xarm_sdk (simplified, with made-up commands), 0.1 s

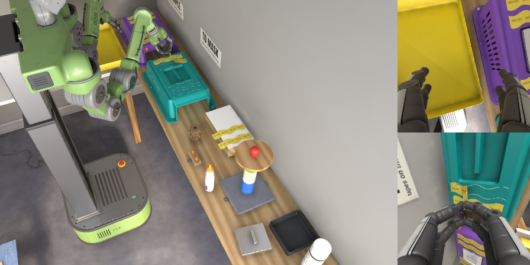R 530 228 202, 45 14 -88, -89 0 -45, 0, tips 18 -4 145, 18 6 145, -18 4 146, -18 -5 146. L 297 577 159, 14 23 -96, 96 -26 8, 126, tips 18 74 147, 18 -74 147, -18 -74 147, -18 74 147. Base. Camera 79 -1172 1256, 27 59 -76, 91 -41 0
right.set_servo_cartesian([529.7, 228.4, 202.1, -153.0, 6.9, -86.4])
right.set_gripper_position(0)
right.move_thumb(17.9, -3.6, 145.0)
right.move_index(18.4, 5.6, 145.5)
right.move_middle(-18.4, 4.4, 145.6)
right.move_ring(-18.4, -4.5, 145.6)
left.set_servo_cartesian([297.4, 576.9, 159.3, 175.5, -15.2, 76.1])
left.set_gripper_position(850)
left.move_thumb(18.4, 74.0, 146.6)
left.move_index(18.4, -74.1, 146.5)
left.move_middle(-18.4, -74.1, 146.5)
left.move_ring(-18.4, 74.1, 146.5)
base.move(0.0, 0.0, 0.0)

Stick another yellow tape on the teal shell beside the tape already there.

right.set_servo_cartesian([519.3, 228.7, 182.7, -158.9, 7.6, -87.2])
right.move_thumb(18.0, 24.6, 125.2)
right.move_index(18.4, -37.8, 109.2)
right.move_middle(-18.4, -37.8, 109.4)
right.move_ring(-18.4, 37.8, 109.4)
left.set_servo_cartesian([297.4, 576.8, 159.4, 175.5, -15.2, 76.1])
